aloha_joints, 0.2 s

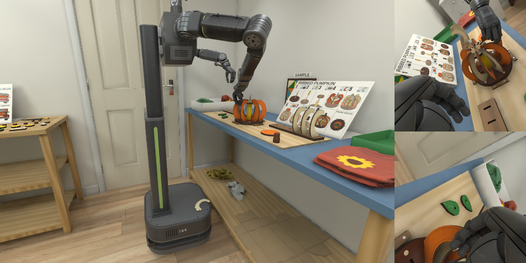R joints 78 48 -118 113 66 -21 -34, 415 -90 932, 35 3 -94, -19 98 -4, 13, tips 12 27 104, 20 52 105, 5 52 105, -8 34 55, -18 33 50. L joints 88 64 -103 103 111 -46 -43, 489 217 1061, 0 0 -100, -34 94 0, 18, tips 13 -24 104, 20 -55 106, 6 -54 105, -8 -34 55, -18 -33 50. Torso joints 860. Base. Camera -157 -1122 1088, 26 92 -28, 96 -28 -1
[1.541, 1.112, -1.789, 1.804, 1.934, -0.805, -0.743, 0.22, 0.013, -0.024, 0.104, 0.020, -0.055, 0.106, 0.006, -0.054, 0.105, -0.008, -0.034, 0.055, -0.018, -0.033, 0.050, 1.365, 0.830, -2.060, 1.979, 1.148, -0.373, -0.590, 0.16, 0.012, 0.027, 0.104, 0.020, 0.052, 0.105, 0.005, 0.052, 0.105, -0.008, 0.034, 0.055, -0.018, 0.033, 0.050, 0.860, 0.000, 0.000, 0.000]

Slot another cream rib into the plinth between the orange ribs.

[1.541, 1.112, -1.789, 1.804, 1.934, -0.806, -0.743, 0.23, 0.013, -0.024, 0.104, 0.020, -0.055, 0.106, 0.006, -0.055, 0.105, -0.008, -0.035, 0.055, -0.018, -0.033, 0.050, 1.244, 0.883, -1.936, 2.018, 0.926, -0.420, -0.353, 0.16, 0.012, 0.027, 0.104, 0.020, 0.052, 0.105, 0.005, 0.052, 0.106, -0.008, 0.034, 0.055, -0.018, 0.033, 0.050, 0.860, 0.000, 0.000, 0.000]
